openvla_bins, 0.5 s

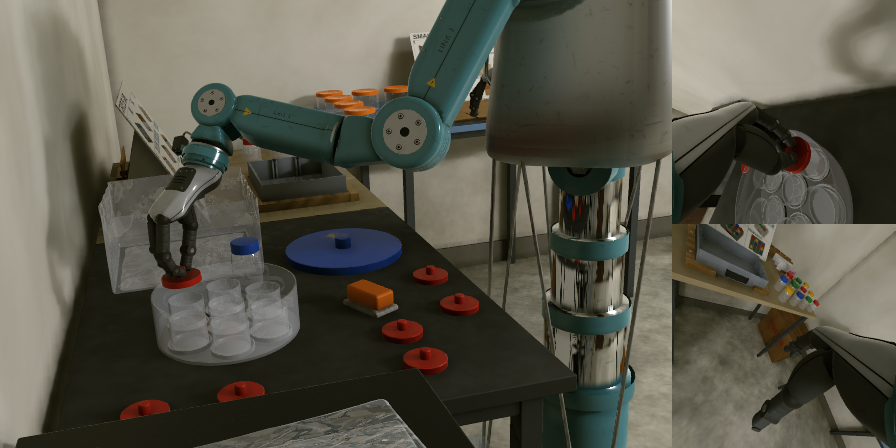R 382 -265 1794, 6 95 31, -83 -12 55, 96, tips 15 -12 123, 21 106 124, 4 106 125. L -217 57 1058, 7 95 30, 50 -30 82, 6, tips 16 -38 123, 24 -58 125, 6 -58 125. Base. Camera 1262, -6 -95 -31

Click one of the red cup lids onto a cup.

128 128 128 128 128 128 255 128 128 128 128 128 128 128 128 128 130 153 139 128 128 128 0 128 128 128 128 128 128 128 128 128 128 128 128
